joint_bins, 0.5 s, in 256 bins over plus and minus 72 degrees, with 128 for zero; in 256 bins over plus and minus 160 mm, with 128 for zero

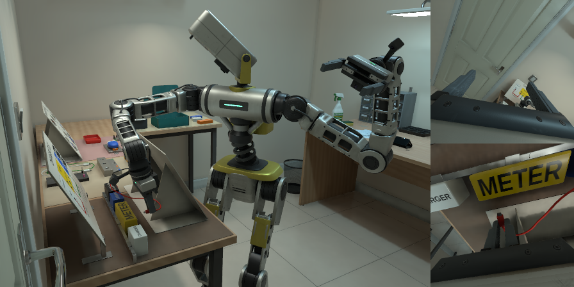R joints 83 32 -98 86 -83 79 84, 449 -124 74, -18 10 -98, -52 -86 1, 12. L joints 11 62 63 120 -79 83 22, 339 406 514, 91 -41 -11, -34 -85 40, 110. Torso joints 425. Base. Camera 1191 522 581, -84 -46 -28, -49 87 2

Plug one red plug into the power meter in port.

123 125 127 118 126 124 122 0 128 128 128 128 128 128 128 255 128 128 128 128
